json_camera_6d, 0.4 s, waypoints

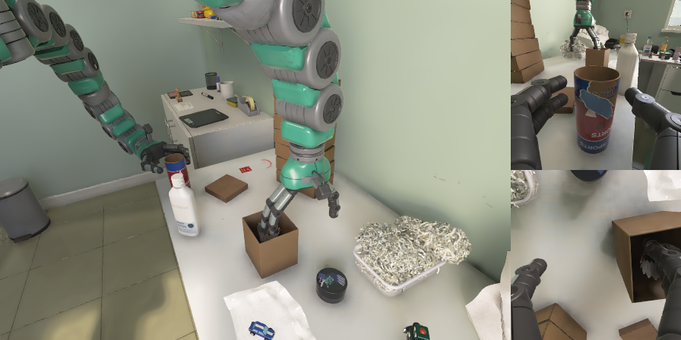R 97 100 558, 6 85 52, -96 20 -22, 124, tips 0 -68 146, 12 68 146, -12 79 143. L -230 -18 768, 72 35 -61, -70 40 -59, 67, tips 0 43 145, 12 -41 147, -12 -41 147. Camera 458, -6 -85 -52
{"right": {"position": [0.097, 0.100, 0.558], "rotation": [0.290, 0.481, -0.827, -0.955, 0.196, -0.221], "gripper": 0.124, "thumb": [0.000, -0.068, 0.146], "index": [0.012, 0.068, 0.146], "middle": [-0.012, 0.079, 0.143]}, "left": {"position": [-0.230, -0.018, 0.768], "rotation": [-0.037, -0.847, -0.531, -0.698, 0.402, -0.593], "gripper": 0.067, "thumb": [0.000, 0.043, 0.145], "index": [0.012, -0.041, 0.147], "middle": [-0.012, -0.041, 0.147]}}

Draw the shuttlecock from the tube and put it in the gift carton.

{"right": {"position": [0.098, 0.107, 0.562], "rotation": [0.290, 0.482, -0.827, -0.955, 0.199, -0.219], "gripper": 0.125, "thumb": [0.000, -0.068, 0.146], "index": [0.012, 0.054, 0.148], "middle": [-0.012, 0.095, 0.134]}, "left": {"position": [-0.255, -0.089, 0.748], "rotation": [0.103, -0.761, -0.640, -0.696, 0.404, -0.594], "gripper": 0.071, "thumb": [0.000, 0.046, 0.145], "index": [0.012, -0.044, 0.147], "middle": [-0.012, -0.044, 0.147]}}
